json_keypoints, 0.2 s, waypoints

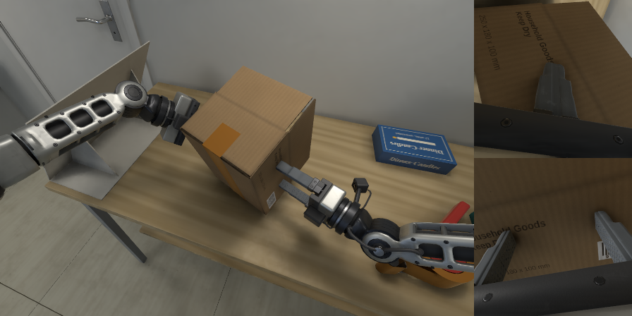R 420 -104 153, 67 74 -1, 22 -22 -95, 90. L 559 58 159, 16 -80 -58, 50 -44 74, 0. Base. Head 0 49. Camera 119 0 560, 66 0 -75, 0 -100 0
{"right": {"points": [339.5, -192.5, 154.8, 407.7, -91.6, 205.6, 432.4, -115.6, 101.2]}, "left": {"points": [540.2, 154.1, 229.3, 564.2, 54.0, 166.8, 554.2, 62.9, 151.9]}, "base": [0.0, 0.0, 0.000], "head": [0.001, 0.849]}

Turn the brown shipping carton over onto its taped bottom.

{"right": {"points": [332.8, -185.3, 149.7, 386.5, -70.3, 186.1, 445.3, -127.0, 112.7]}, "left": {"points": [538.8, 149.5, 224.5, 561.3, 48.8, 162.4, 551.4, 57.8, 147.5]}, "base": [-0.1, 0.0, 0.000], "head": [-0.004, 0.839]}
